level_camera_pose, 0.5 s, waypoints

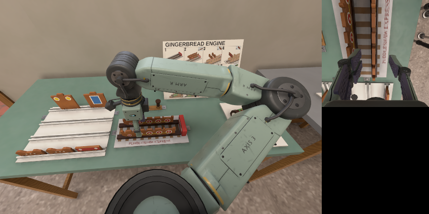R -85 409 271, 1 100 1, 8 1 -100, 57. Base. Head -5 48. Camera 501, 0 74 67, 100 0 0
R479602318501600501508501400057 B500500500 E500500

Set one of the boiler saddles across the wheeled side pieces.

R433604307500600500508500400057
